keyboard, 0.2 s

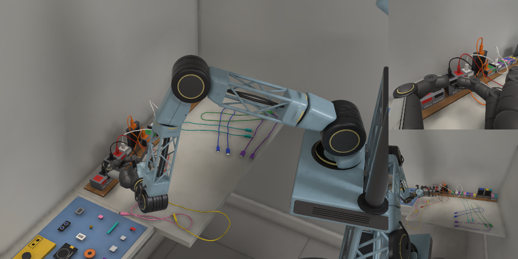R -295 1346 1559, -48 11 87, 87 7 48, 14, tips 0 -20 157, 30 123 159, 0 17 160, -30 126 156. Base. Camera 2290, -1 61 79, 100 2 0

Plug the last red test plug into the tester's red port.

> d26 f2 s21 k14 e2 l2 x1
